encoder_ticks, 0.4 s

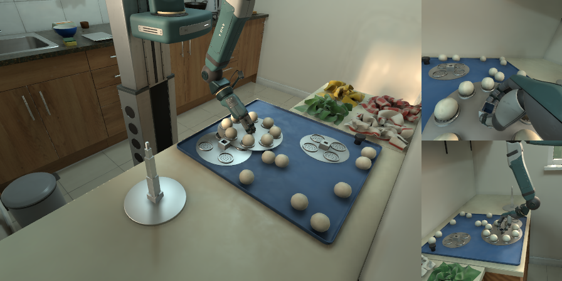R joints 14 71 132 -72 46, 459 -65 33, 44 34 -84, 65 -76 3, 24, tips 15 25 124, 21 64 125, 4 65 125. Torso joints 827. Base. Camera 701 -770 494, -40 70 -59, 85 52 3
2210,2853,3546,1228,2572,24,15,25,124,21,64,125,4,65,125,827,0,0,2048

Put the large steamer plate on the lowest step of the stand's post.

2206,2818,3555,1285,2519,10,17,48,117,20,51,120,5,56,122,827,0,0,2048
